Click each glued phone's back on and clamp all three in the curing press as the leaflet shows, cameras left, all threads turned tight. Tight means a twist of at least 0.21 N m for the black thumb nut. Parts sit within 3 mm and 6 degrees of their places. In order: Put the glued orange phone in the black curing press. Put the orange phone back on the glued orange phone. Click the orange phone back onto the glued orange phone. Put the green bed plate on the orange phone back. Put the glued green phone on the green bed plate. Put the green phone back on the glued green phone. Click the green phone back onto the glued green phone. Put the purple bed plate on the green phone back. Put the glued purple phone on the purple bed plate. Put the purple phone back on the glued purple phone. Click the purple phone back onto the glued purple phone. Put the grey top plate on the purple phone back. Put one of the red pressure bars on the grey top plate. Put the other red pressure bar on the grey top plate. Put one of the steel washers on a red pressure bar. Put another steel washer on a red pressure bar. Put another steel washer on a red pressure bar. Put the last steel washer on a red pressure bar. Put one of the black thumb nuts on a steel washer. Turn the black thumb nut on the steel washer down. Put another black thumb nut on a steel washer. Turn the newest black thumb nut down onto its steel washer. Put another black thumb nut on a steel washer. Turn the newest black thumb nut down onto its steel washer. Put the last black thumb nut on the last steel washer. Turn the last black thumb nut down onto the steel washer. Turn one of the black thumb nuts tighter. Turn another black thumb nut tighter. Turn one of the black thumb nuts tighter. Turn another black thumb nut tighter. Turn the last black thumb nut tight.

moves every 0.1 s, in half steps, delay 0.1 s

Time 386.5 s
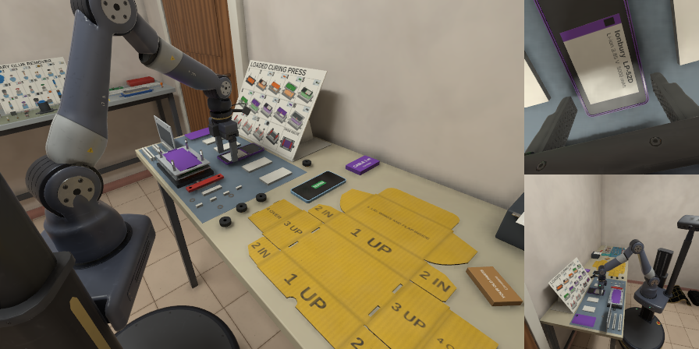C530 R466606459500600501559500420084e426494408

R501502498
R501498498500500500493
hold
R498500499500500500493
R498500499500500500493
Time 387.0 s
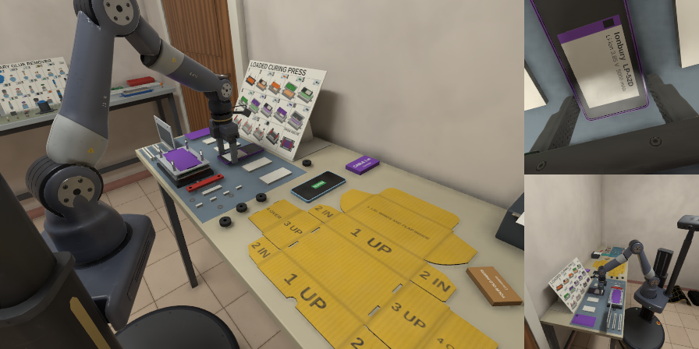C530 R467607459500600500559500420077e426495409

R498500499500500500493
hold
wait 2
R500458500
R500416500
R498396499
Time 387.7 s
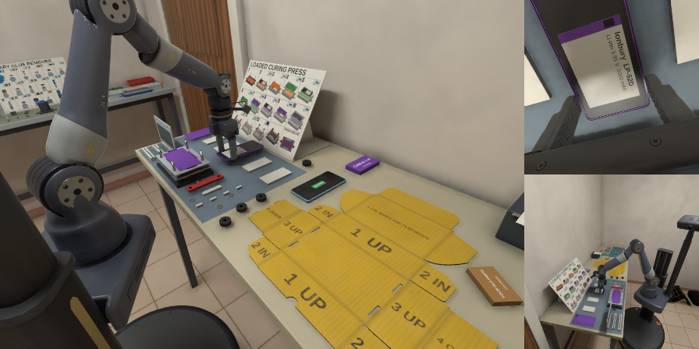C530 R467601459500600500559500420074e425494408

R496402499501504498500
R478430492498526499500
R458462485500552500500
R445482482500568500500
R440494481500574500500
